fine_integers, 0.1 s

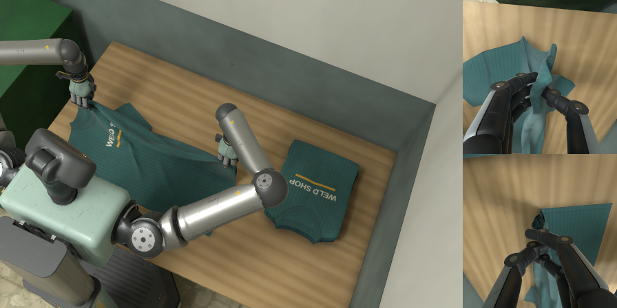R 492 -300 161, 0 -1 -100, -100 0 0, 0, tips 0 7 141, 23 -13 139, 0 20 152, -23 -12 140. L 489 272 157, 0 0 -100, 100 0 0, 4, tips 0 8 142, 23 -10 146, 0 -13 146, -23 -10 145. Base. Camera -246 -539 1671, 45 14 -88, 41 -91 6
49199,-29988,16067,22198,-22134,30,0,0,743,14112,2303,-1315,13866,0,1960,15200,-2303,-1224,13953,48871,27161,15748,22248,22168,-44,361,0,826,14227,2303,-1013,14555,0,-1305,14581,-2303,-981,14515,0,0,0

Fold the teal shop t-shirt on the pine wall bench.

47936,-29965,17303,22186,-22132,14,0,0,2448,12684,2303,-1297,13901,0,-1520,13724,-2303,-1152,13953,47682,27252,16987,22251,22179,-72,0,0,127,13917,2303,-762,14476,0,-709,14380,-2303,-729,14414,-23,-17,-3
